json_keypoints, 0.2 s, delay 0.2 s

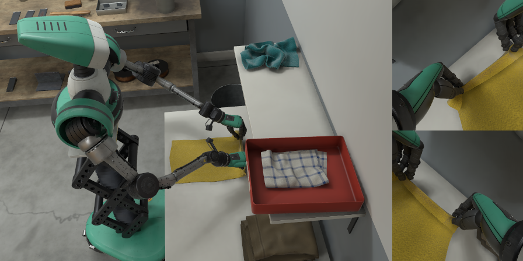R 605 -107 835, 32 8 -94, 93 16 33, 1, tips 15 37 126, 21 53 126, 4 52 127, -13 47 122, -27 49 109. L 612 68 836, 31 -12 -94, -92 21 -33, 1, tips 15 -36 126, 21 -52 126, 5 -52 128, -13 -47 122, -28 -49 109. Base. Camera 393 -1133 2241, 1 67 -74, 100 -7 -6
{"right": {"points": [567.0, -116.6, 948.3, 595.5, -108.7, 831.6, 614.7, -105.5, 838.3], "thumb": [14.8, 36.8, 125.7], "index": [20.7, 53.0, 126.4], "middle": [3.8, 51.8, 126.8], "ring": [-12.6, 47.2, 122.1], "little": [-27.3, 49.0, 108.9]}, "left": {"points": [574.9, 82.3, 949.5, 602.5, 70.4, 832.8, 621.9, 66.0, 839.8], "thumb": [15.2, -35.8, 126.2], "index": [21.1, -51.6, 125.9], "middle": [4.6, -52.2, 127.8], "ring": [-12.7, -46.9, 121.8], "little": [-27.7, -49.1, 108.9]}, "base": [0.0, 0.0, 0.000]}

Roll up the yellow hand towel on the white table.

{"right": {"points": [539.2, -113.9, 939.0, 583.1, -109.1, 826.9, 600.7, -105.8, 835.7], "thumb": [16.1, 56.5, 119.1], "index": [19.6, 40.3, 121.7], "middle": [4.4, 44.8, 123.4], "ring": [-12.6, 47.1, 122.1], "little": [-27.4, 48.9, 108.9]}, "left": {"points": [546.5, 79.8, 940.4, 590.4, 70.8, 828.6, 607.9, 67.0, 837.6], "thumb": [17.0, -58.2, 119.1], "index": [20.2, -42.6, 121.9], "middle": [4.8, -43.4, 123.4], "ring": [-12.7, -47.6, 121.7], "little": [-27.6, -49.7, 108.9]}, "base": [-0.1, 0.0, 0.000]}
